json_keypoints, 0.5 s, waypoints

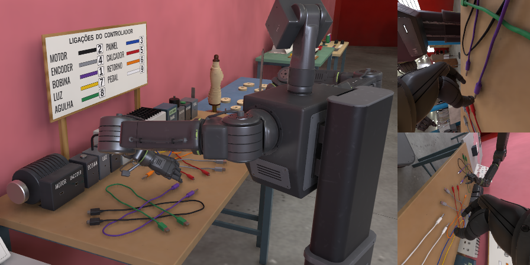R 451 -371 171, 57 5 -82, -9 100 0, 17, tips 12 18 104, 13 60 105, 6 36 62, -8 34 55, -18 32 50. L 461 39 38, 9 -70 -71, 99 14 -2, 21, tips 13 -16 105, 13 -62 105, 6 -37 63, -8 -34 55, -18 -33 50. Base. Camera -461 937 652, 64 -70 -33, -73 -68 2
{"right": {"points": [382.6, -377.7, 268.8, 453.0, -389.6, 170.7, 449.6, -352.5, 170.7], "thumb": [12.4, 18.3, 104.2], "index": [12.7, 60.5, 105.4], "middle": [5.6, 36.0, 61.8], "ring": [-8.0, 34.2, 55.1], "little": [-17.9, 32.4, 49.6]}, "left": {"points": [450.8, 123.2, 123.1, 481.5, 41.7, 38.0, 441.2, 35.8, 38.9], "thumb": [12.7, -16.2, 104.5], "index": [12.6, -62.2, 105.4], "middle": [5.6, -36.9, 62.8], "ring": [-8.2, -33.6, 55.2], "little": [-17.7, -33.1, 49.9]}, "base": [0.0, 0.0, 0.000]}

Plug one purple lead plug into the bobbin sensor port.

{"right": {"points": [383.0, -377.4, 268.7, 453.4, -389.6, 170.5, 450.0, -352.3, 170.6], "thumb": [12.7, 17.8, 104.0], "index": [12.7, 60.2, 105.4], "middle": [5.5, 36.1, 62.0], "ring": [-8.0, 34.3, 55.3], "little": [-17.7, 32.4, 49.6]}, "left": {"points": [451.4, 118.6, 94.8, 483.1, 37.6, 9.7, 443.2, 31.3, 10.5], "thumb": [12.6, -16.2, 104.0], "index": [13.1, -62.5, 105.6], "middle": [5.6, -37.0, 62.9], "little": [-17.5, -33.1, 50.0]}, "base": [-0.1, 0.0, 0.000]}
